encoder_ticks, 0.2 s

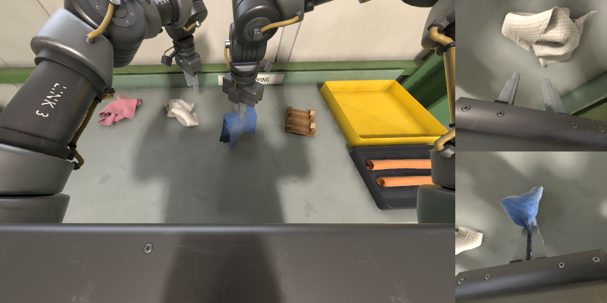R joints 122 4 -115 99 -62 28 45, 493 -41 151, 0 0 -100, -64 -77 0, 4. L joints 108 -5 -136 38 -73 48 83, 684 144 126, 0 0 -100, 77 64 0, 40. Torso joints 632. Base. Head 0 58. Camera 119 0 514, 53 0 -85, 0 -100 0
3439,2090,735,3178,1344,2371,2562,4,3272,1987,499,2480,1219,2594,2998,40,632,0,0,2048,2048,2707

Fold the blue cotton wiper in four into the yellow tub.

3439,2090,735,3177,1344,2371,2562,4,3272,1987,499,2481,1219,2594,2998,40,632,0,0,2048,2048,2707
